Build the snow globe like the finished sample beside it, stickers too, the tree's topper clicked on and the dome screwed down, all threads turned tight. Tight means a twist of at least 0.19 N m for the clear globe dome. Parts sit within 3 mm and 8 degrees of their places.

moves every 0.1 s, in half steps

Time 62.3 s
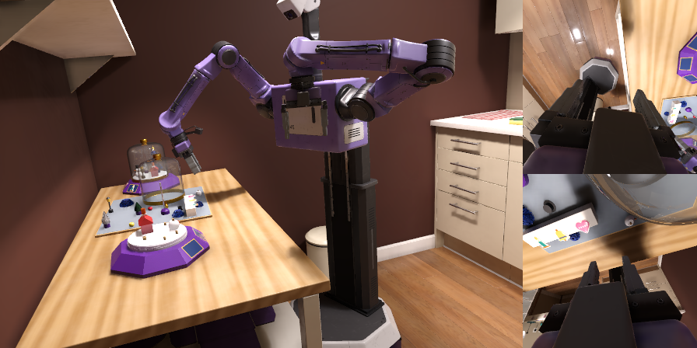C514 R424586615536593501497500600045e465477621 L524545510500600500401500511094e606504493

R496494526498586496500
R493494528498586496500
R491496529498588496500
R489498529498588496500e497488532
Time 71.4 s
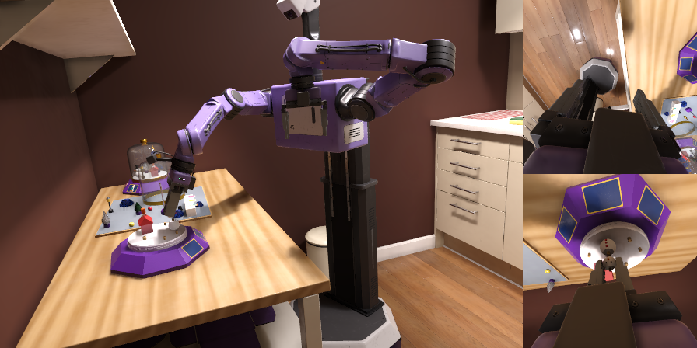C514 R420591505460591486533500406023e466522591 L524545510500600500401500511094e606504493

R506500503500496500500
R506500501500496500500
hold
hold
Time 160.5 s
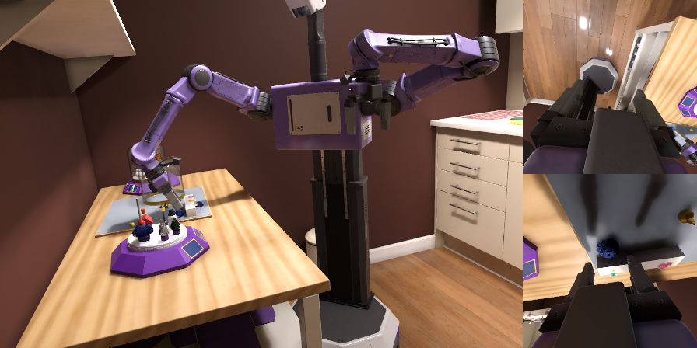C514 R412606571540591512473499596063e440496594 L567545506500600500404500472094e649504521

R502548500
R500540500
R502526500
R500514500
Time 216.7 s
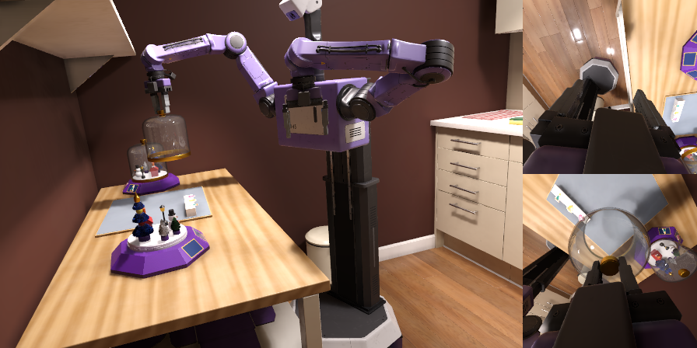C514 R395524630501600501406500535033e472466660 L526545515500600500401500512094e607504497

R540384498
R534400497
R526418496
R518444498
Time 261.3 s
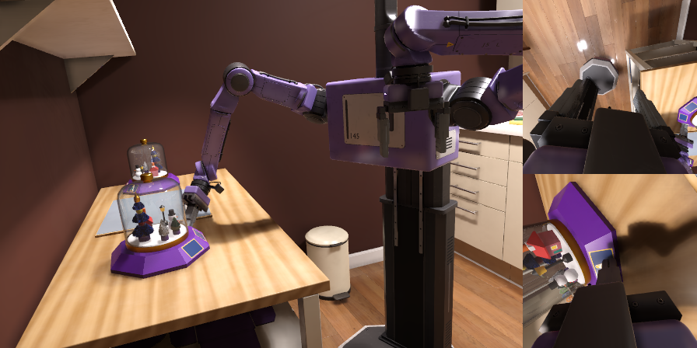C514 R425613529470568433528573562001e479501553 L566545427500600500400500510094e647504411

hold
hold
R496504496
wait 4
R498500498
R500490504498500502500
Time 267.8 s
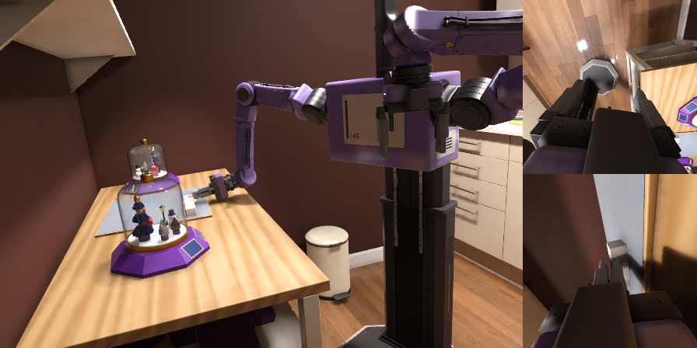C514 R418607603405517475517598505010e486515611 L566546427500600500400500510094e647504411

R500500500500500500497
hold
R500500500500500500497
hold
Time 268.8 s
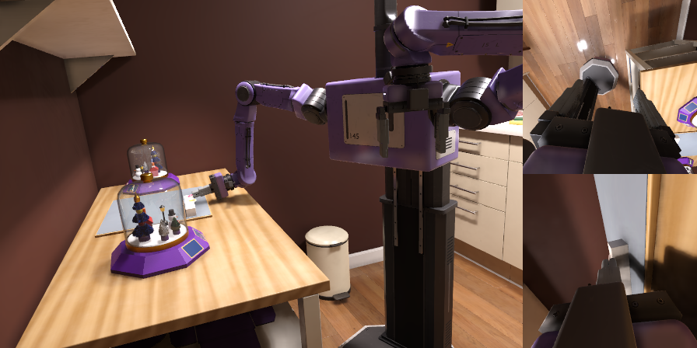C514 R418607602405517475517598505001e485514610 L566546427500600500400500510094e647504411

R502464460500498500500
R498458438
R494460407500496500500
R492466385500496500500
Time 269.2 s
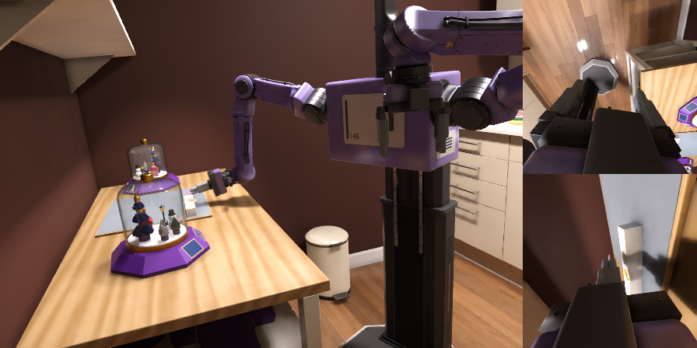C514 R418600594405518474517598505001e485508606 L566546427500600500400500510094e647504411

R496476369500496500507
R502484362500496500507e498498496
R513492359500494500500e496514502
R523498357e495526510
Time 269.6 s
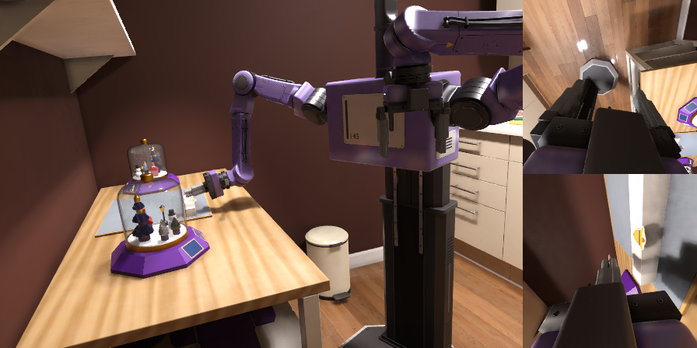C514 R417597575405517473517598505002e484507604 L566546427500600500400500510094e647504411

R533502360500494498500e493540511
R543504361500494498500
R554504366500494498500
R564506371500494498500
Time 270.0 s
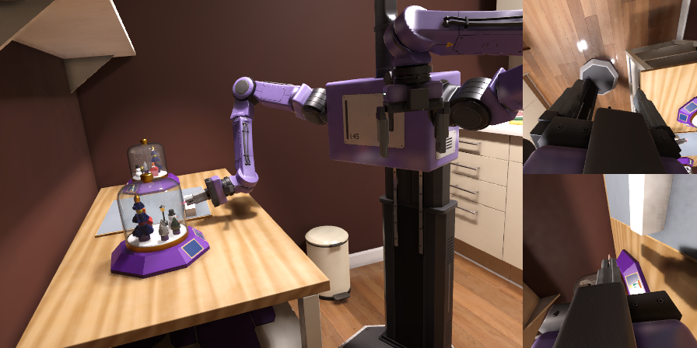C514 R423597552406518471517598506002e483514606 L566546427500600500400500510094e647504411

R573506378e469550463
R581508383500494500500
R588510390
R592514394500494500500
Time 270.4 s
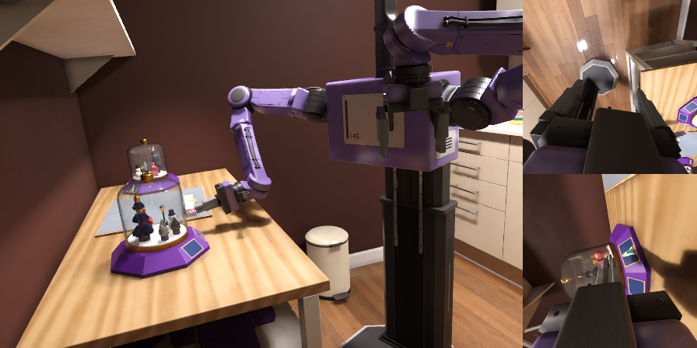C514 R434598532407518468517598506002e477521596 L566545427500600500400500510094e647504411

R585516407
R571520422500496498500
R549520444
R528518462
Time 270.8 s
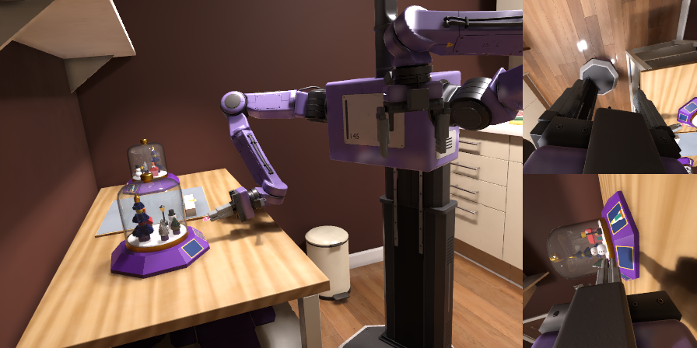C514 R448601516408519466517598507002e472525579 L566546427500600500400500510094e647504411

R510514479
hold
hold
hold
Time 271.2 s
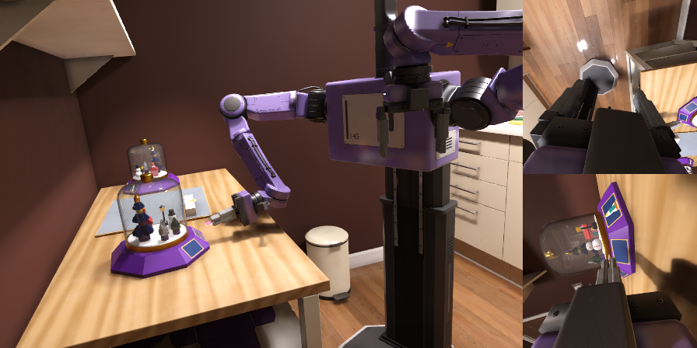C514 R449603514408519466518598507002e471527575 L566546427500600500400500510094e647504411

hold
R496502500
R492504497
R484508495
R475510490
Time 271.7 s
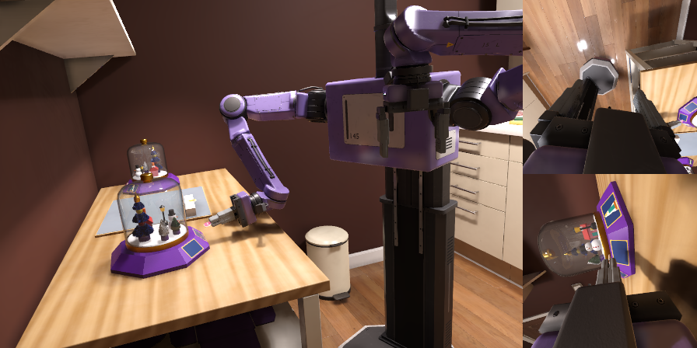C514 R448604513408519466517598507002e471527575 L566546427500600500400500510094e647504411

R469514487
R467514487500498500500
R475512490
R483506492
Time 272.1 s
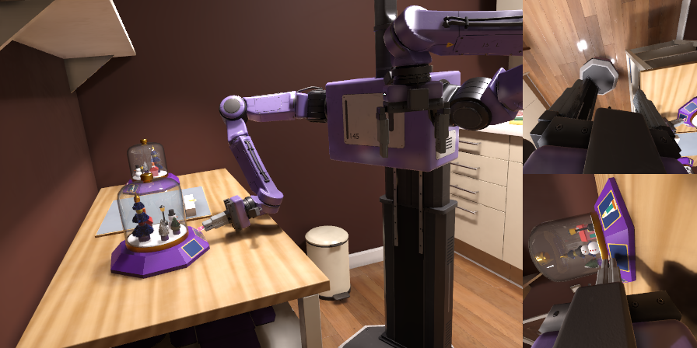C514 R443606511408519465517598507002e471528575 L566546427500600500400500510094e647504411

R492504495
hold
hold
hold
R496502500498500498509
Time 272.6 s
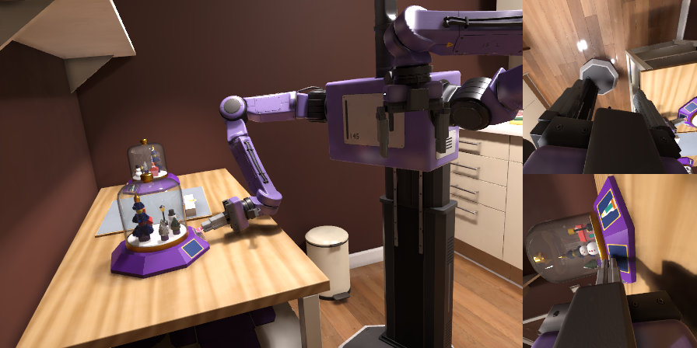C514 R442606511408519465517598507002e471528574 L566546427500600500400500510094e647504411

R492504499
R490506499
R492506497500500500509
R496508498500500498500
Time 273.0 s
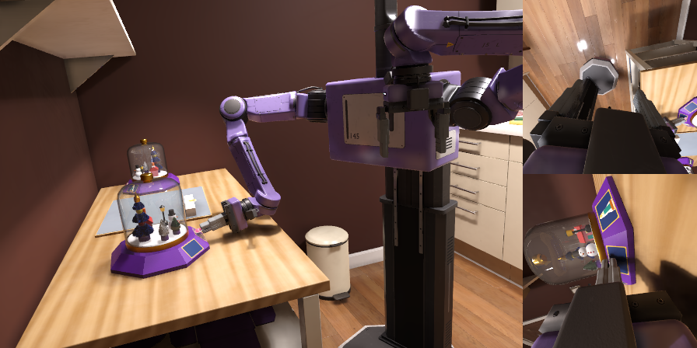C514 R441607511408519465518598506002e471529575 L566546427500600500400500510094e647504411

R496510498503500494509
R496512500505500490500
R498512500505500484509
R498512500508500483509
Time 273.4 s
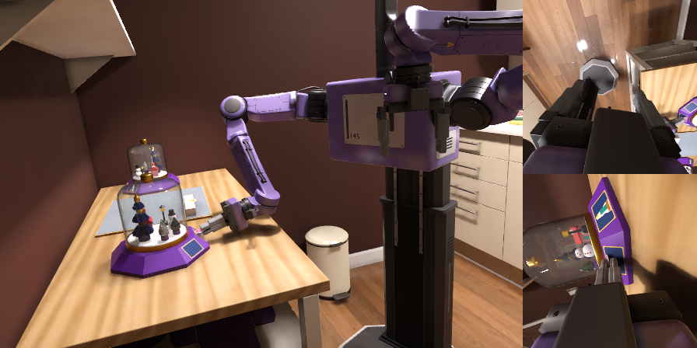C514 R441608511409524466523597508004e471528576 L566546427500600500400500510094e647504411

R498512500508500481509
R498512500508500481509
R498512500508500479509
R498512500510500473509
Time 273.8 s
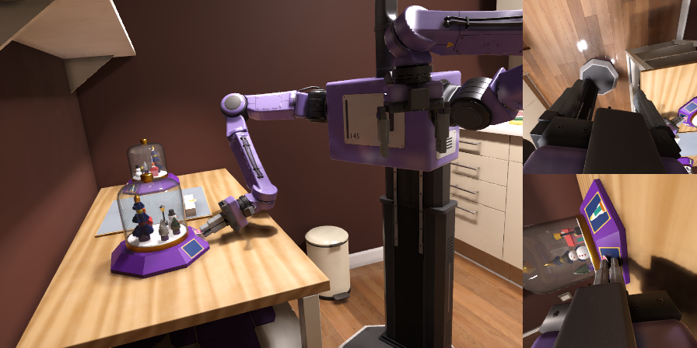C514 R441610511412535467533594512008e472526579 L566546427500600500400500510094e647504411

R498512500513500465509
R498514500516500459509
R496516500516500455509
R490514497516500457509
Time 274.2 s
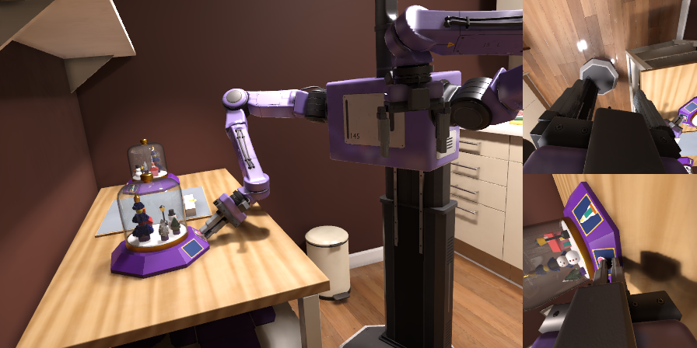C514 R442612511421553470550585519010e473523585 L566546427500600500400500510094e647504411

R486512495514500461509
R488508495509500473497
hold
hold
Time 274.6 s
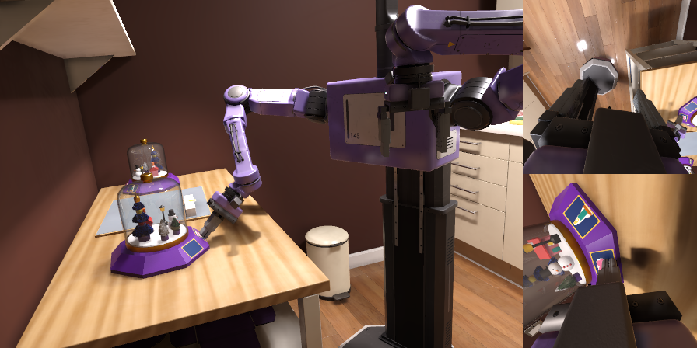C514 R441613511432568474564573524001e474520588 L567545428500600500400500510094e647504411

hold
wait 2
R498502500500500500500
hold
hold
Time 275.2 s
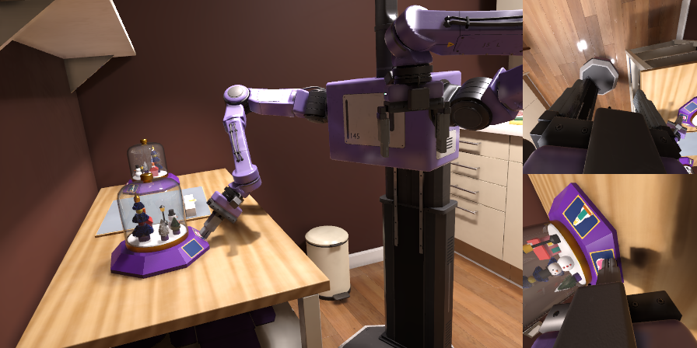C514 R441613511432569474564573524001e474520588 L566546427500600500400500510094e647504411

hold
hold
R494504497
R494506495
hold
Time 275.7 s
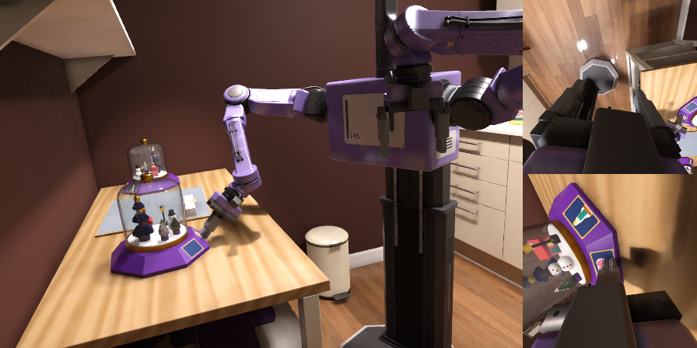C514 R441613511432568474564573524001e474520588 L566545427500600500400500510094e647504411

hold
hold
hold
R498502498
R504494500500498502500
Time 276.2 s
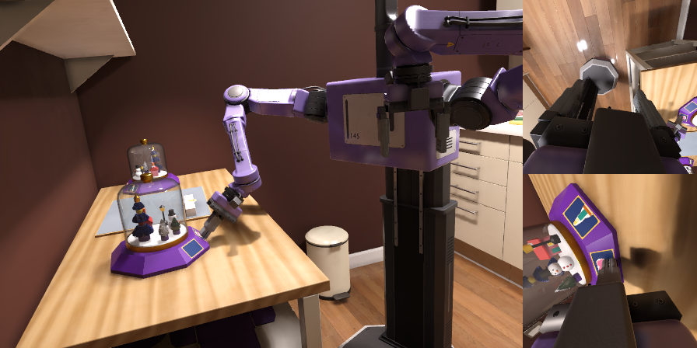C514 R441613511432568474564573524001e474520588 L566545428500600500400500510094e647504411

R514482503500498504540
R524466506497500508540
R529456511497500512540
R525460510497500510520
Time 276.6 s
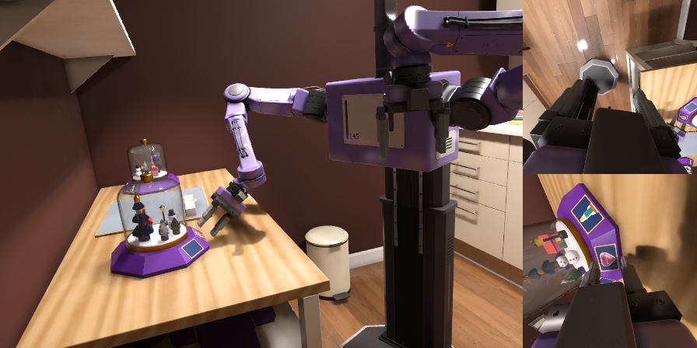C514 R444608511430566473561575523041e475518590 L566546427500600500400500510094e647504411

R515472507497500508500
R508486503
hold
hold
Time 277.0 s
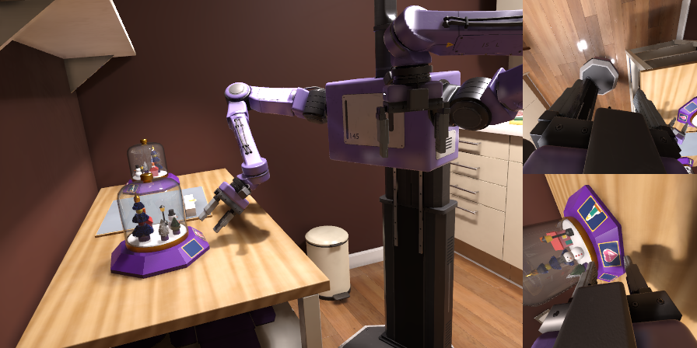C514 R446605512428563472559578522051e476517592 L566546427500600500400500510094e647504411

hold
hold
hold
hold
R500498504500500500469
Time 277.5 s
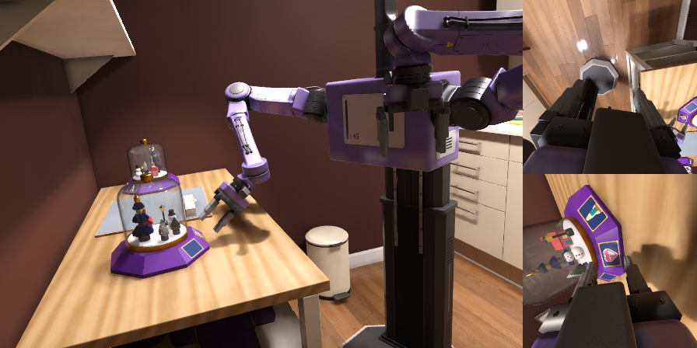C514 R446605512427563472559578522051e476517592 L566546427500600500400500510094e647504411

R501496512502502500500
R501492534506508503500
R500490562510516505500
R499488598513524509500
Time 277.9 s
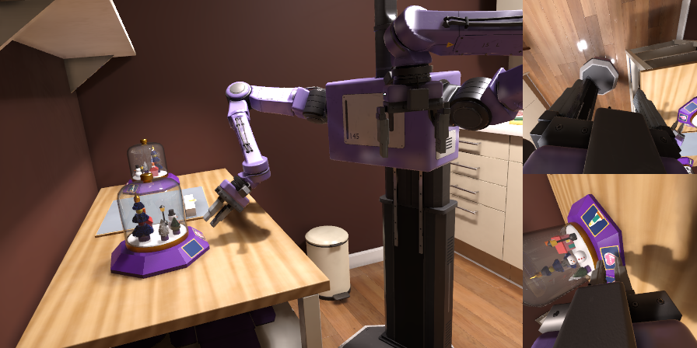C514 R446604517426563477559578522020e477517594 L566546427500600500400500510094e647504411

R497486626515528513500
R495484640514528517500
R495484642514526521500
R494484632510522523500
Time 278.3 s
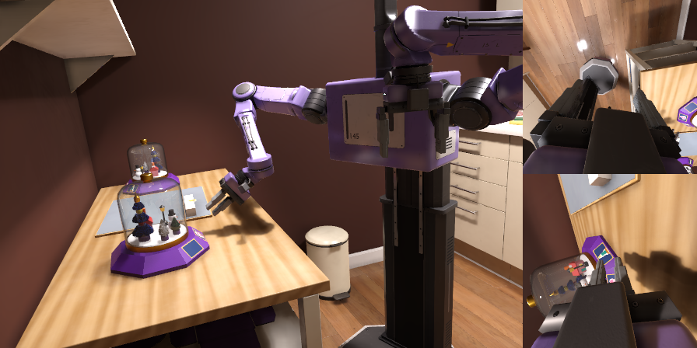C514 R445601538418557493555581520020e483519608 L566546427500600500400500510094e647504411

R493486622508516523500
R491484618504512524500e515416487
R487480619501506528500e501388448
R482478627497502530500e496392429
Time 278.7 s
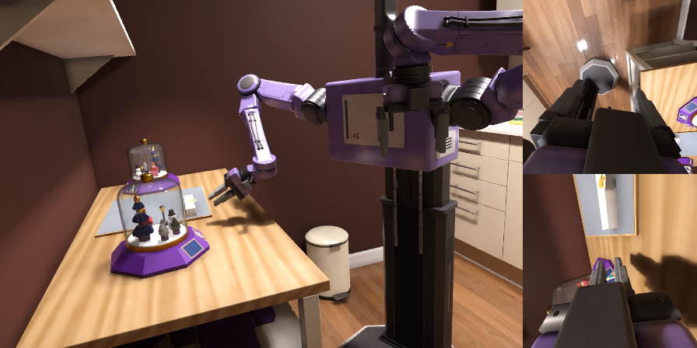C514 R444600554412548500547586519020e487509610 L566546427500600500400500510094e647504411

R476478628493496532500e494416431
R474480628487488529500
R471482624482482526500
R470490614478478522500
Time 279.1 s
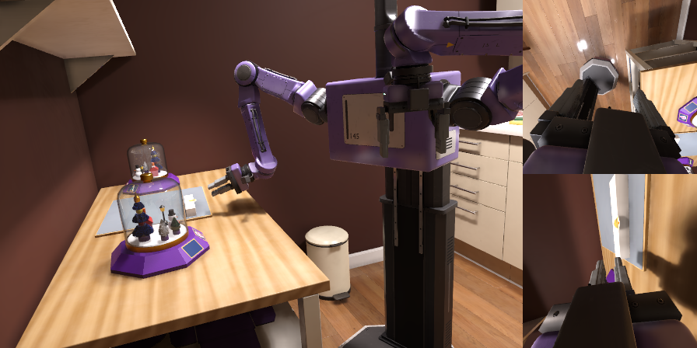C514 R440596577405530493529595515020e487498601 L566546427500600500400500510094e647504411

R469500602478476518500
R471510578481478512500
R473516554485482509500
R479514532490488503500
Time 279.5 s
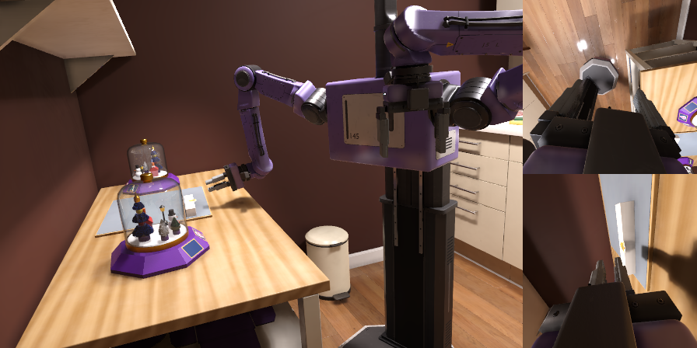C514 R435597591405520478519598507020e486501603 L566546427500600500400500510094e647504411

R485510515
R491506507
hold
hold
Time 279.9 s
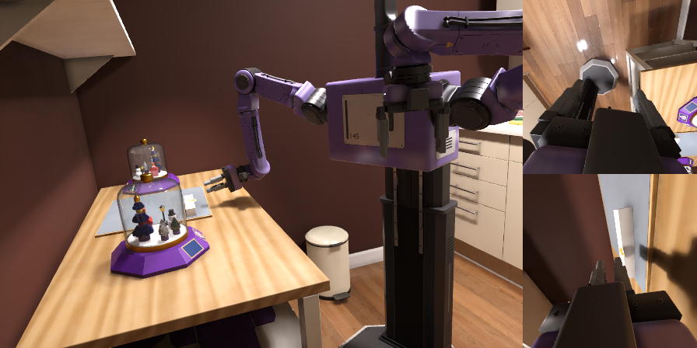C514 R433598593405520475519598505020e486503605 L566546427500600500400500510094e647504411

R500500500
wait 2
R498502498500500502500
R496506496
R489518491
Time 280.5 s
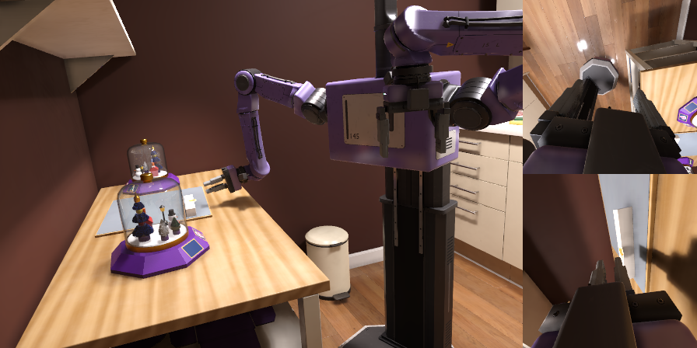C514 R433599593405519475518598505020e486504605 L566546427500600500400500510094e647504411

R481530486500500502500
R471538483
R463540483500502502500
R461532484
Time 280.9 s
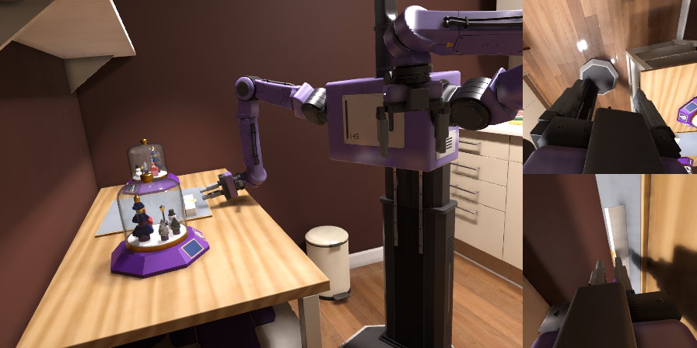C514 R429604591405518475517598505020e486510609 L566546427500600500400500510094e647504411

R463522487
R467510489
R474504494
R482502494
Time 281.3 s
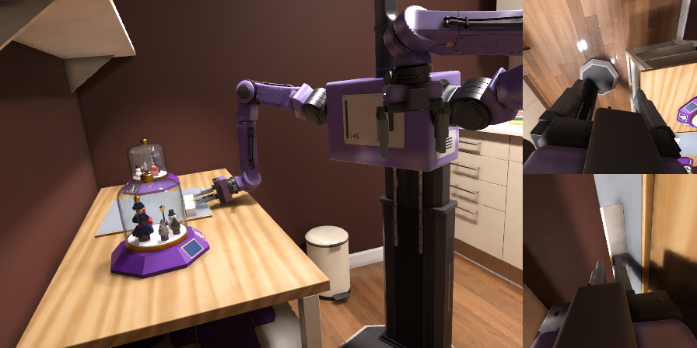C514 R423607589405518476517598505020e486514611 L566546427500600500400500510094e647504411

hold
hold
R498500500
hold
R500500500500500500497
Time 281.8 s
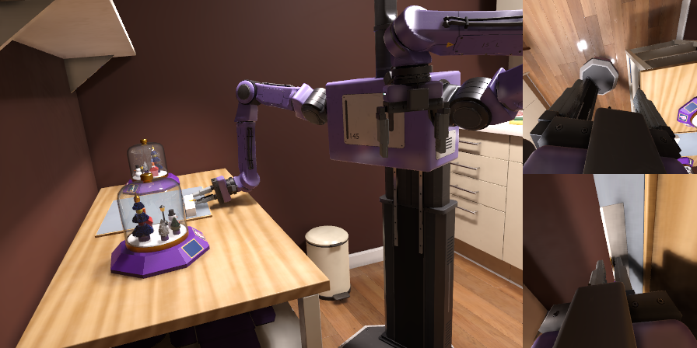C514 R422607588405518476517598505020e486514611 L566546427500600500400500510094e647504411

hold
R500500500500500500497
hold
R500498500500500500497
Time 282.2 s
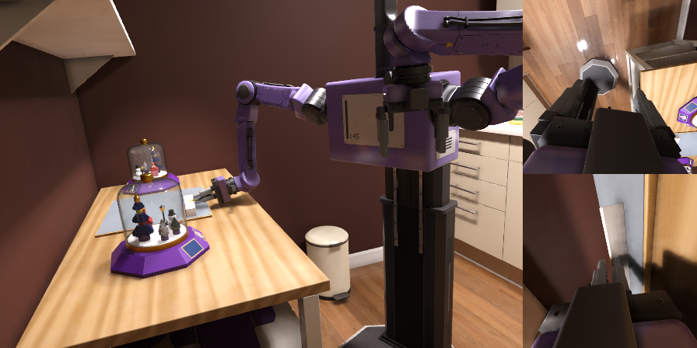C514 R422607588405518476517598505014e486514611 L566546427500600500400500510094e647504411

hold
R500500500500500500497
hold
R500500500500500502497
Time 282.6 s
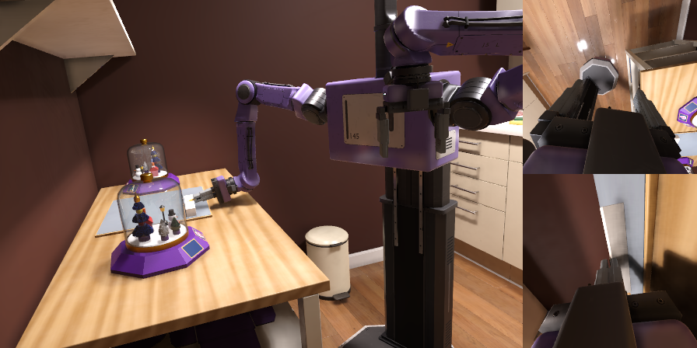C514 R422607588405518476517598505005e486514611 L566546427500600500400500510094e647504411

hold
hold
hold
R502498500
R502494500
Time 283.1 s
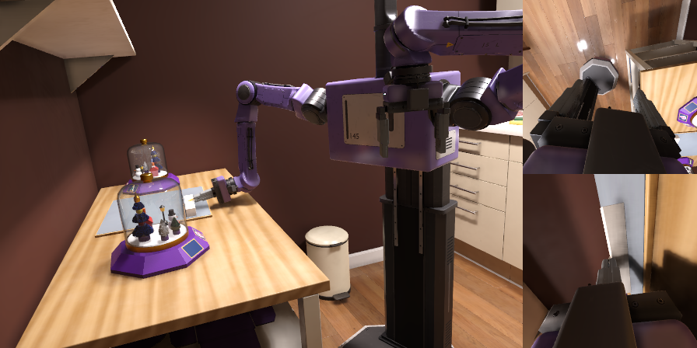C514 R422607588404517476516599504001e486515611 L566546427500600500400500510094e647504411

R507482495e502480496
R509470485500502498500
R515454463500506500500
R522442440500510500500
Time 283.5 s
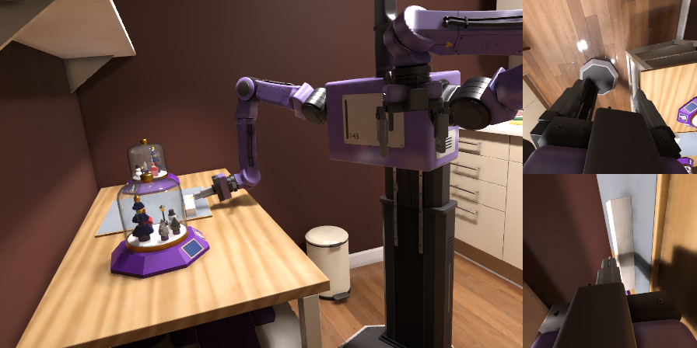C514 R423603586404518477517598504001e486510609 L566546427500600500400500510094e647504411

R526434414500516500500
R528432394500520500500e496452459
R531434380500522500500e491468463
R532436372500522500500
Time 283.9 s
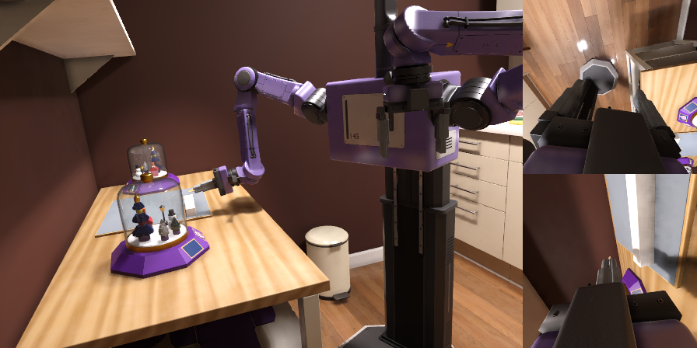C514 R427592571402517487517599502001e486503604 L566546427500600500400500510094e647504411

R534438371500524498500
R534438371500524498500
R534436371500524500500e466518449
R532436370500522500500e460504410
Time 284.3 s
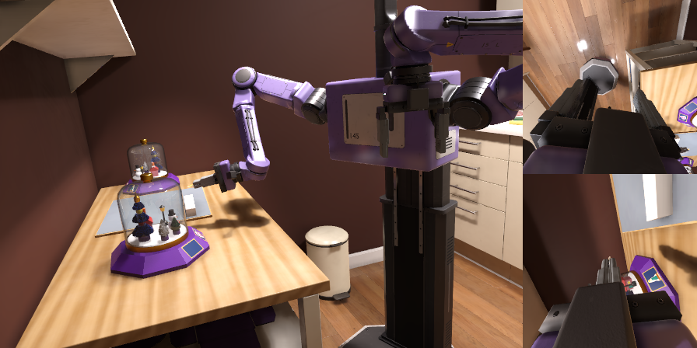C514 R432582550402518501518598500001e482505600 L566546427500600500400500510094e647504411

R534436367500522500500
R534436365500522498500
R537438363498522498500
R538440365498522498500
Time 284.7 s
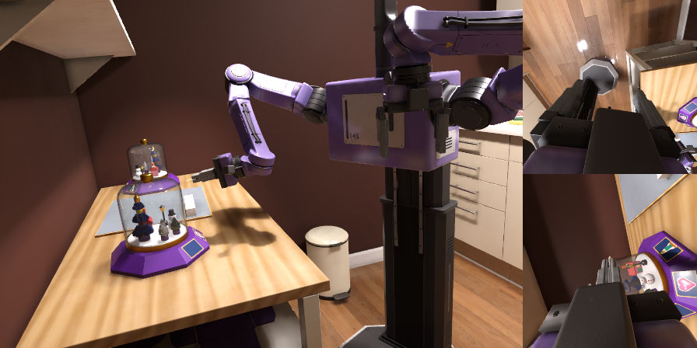C514 R437571529403518514518598498001e477502579 L566546427500600500400500510094e647504411

R538452367498522500500
R538470371498522498500
R535504381498520498500
R532538390500518498500
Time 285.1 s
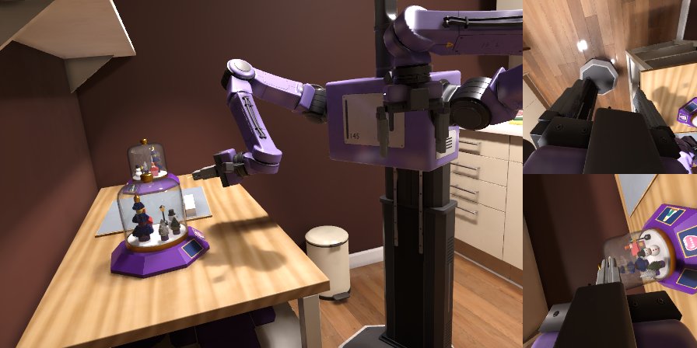C514 R442565510405518524518598495001e479500554 L566546427500600500400500510094e647504411

R527576404500516500500
R524602416500514500500
R521620424498512500500
R518626429498512500500
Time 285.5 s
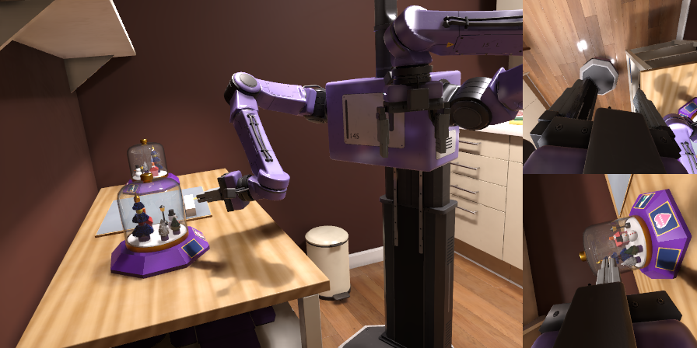C514 R447580493408518535517598494001e483513534 L566546427500600500400500510094e647504411

R514620439498510500500
R507608450500508500500
R499586466
R492562481500502500500e511570489
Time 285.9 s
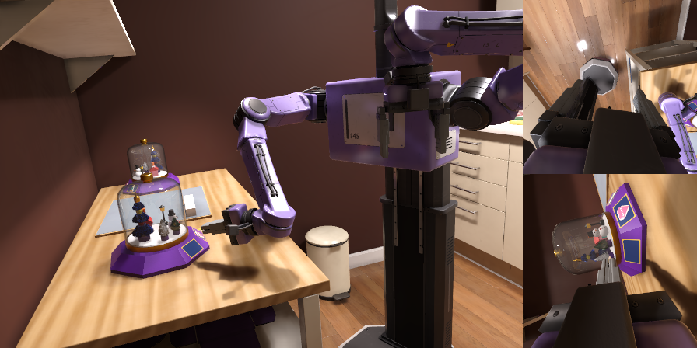C514 R449598484410518540517598493001e488530522 L566546427500600500400500510094e647504411

R491536493e502544500
R490520499e500522502
Re500508500
hold
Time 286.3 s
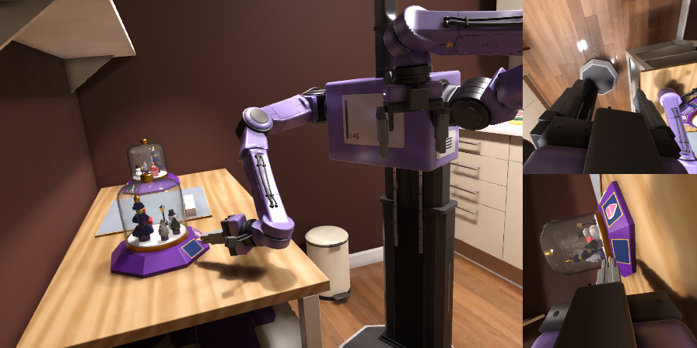C514 R448603483411519541517598492001e489536522 L566546427500600500400500510094e647504411

hold
hold
hold
hold
R498500502
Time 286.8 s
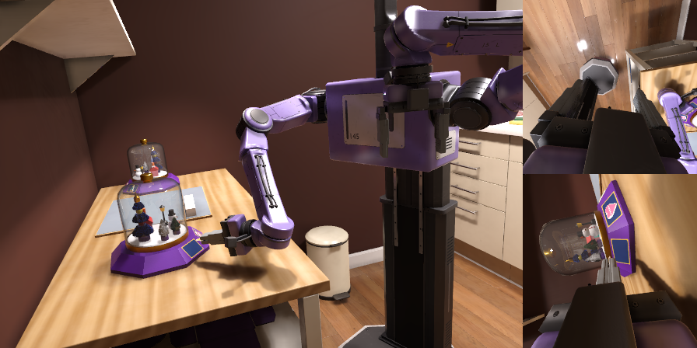C514 R448603483410519540517598492001e488536522 L566546427500600500400500510094e647504411

R496502504
R487506507
R479510510
R471512513
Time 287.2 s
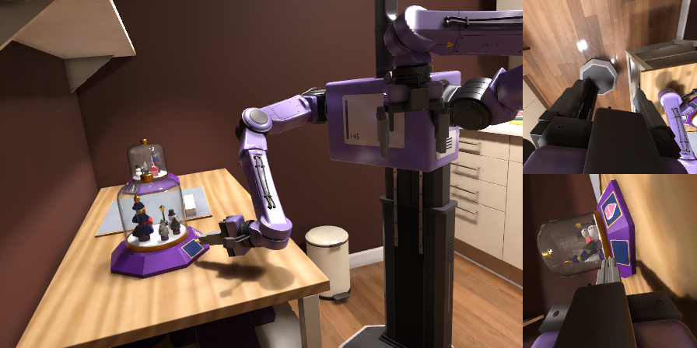C514 R446603484410519540517598492001e488537523 L566546427500600500400500510094e647504411

R469512513
R475508512498498498500
R483506509
hold
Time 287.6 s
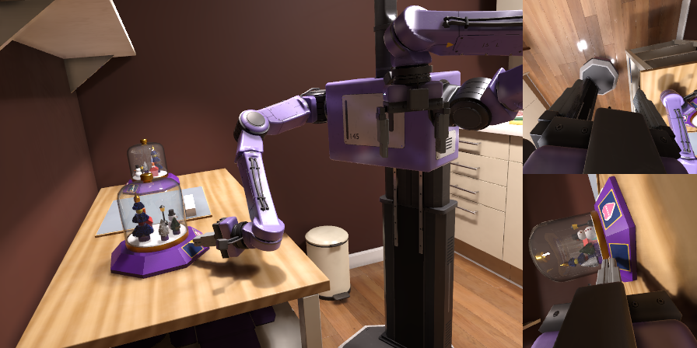C514 R442605486410519540518598492001e486538526 L566546427500600500400500510094e647504411

R496502502500500500500
hold
R500500500
hold
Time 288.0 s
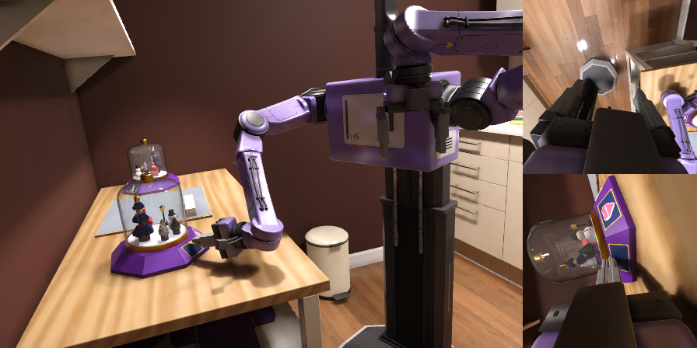C514 R441606486410519540518598492001e486538526 L566546427500600500400500510094e647504411

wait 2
R496502502
R494504503
R491506505
R492506503
